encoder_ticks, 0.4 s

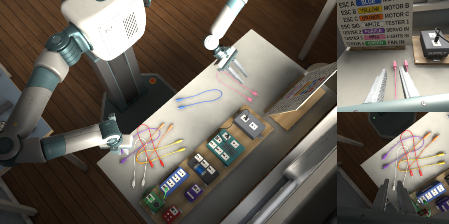R joints 102 64 -114 132 -95 77 -67, 442 -321 210, 0 0 -100, 71 71 0, 22. L joints 68 63 -123 130 -13 -76 -64, 527 370 77, 79 15 -59, 19 -98 0, 34. Torso joints 801. Base. Camera 937 -374 1589, -33 21 -92, 68 73 -7
3213,2774,750,3550,967,2923,1283,22,2819,2764,652,3530,1903,1179,1320,34,801,0,0,2048

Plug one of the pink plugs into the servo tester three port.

3214,2774,750,3550,968,2924,1283,22,2786,2767,657,3475,1834,1258,1323,34,800,0,0,2048
